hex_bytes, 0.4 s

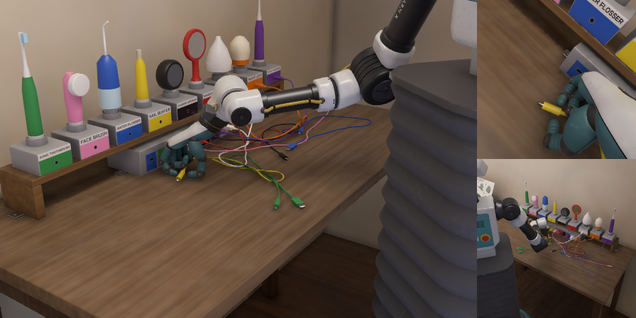R -132 538 1210, -5 98 -17, -96 0 28, 13, tips 17 27 106, 18 66 107, 7 43 71, -10 40 62, -22 40 55. Base. Camera 533, 0 38 93, 100 1 0

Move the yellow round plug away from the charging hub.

8067F87BE800800800FFF80F8997CD8187817CA8007FD7D98008047DB8088007EE800800800
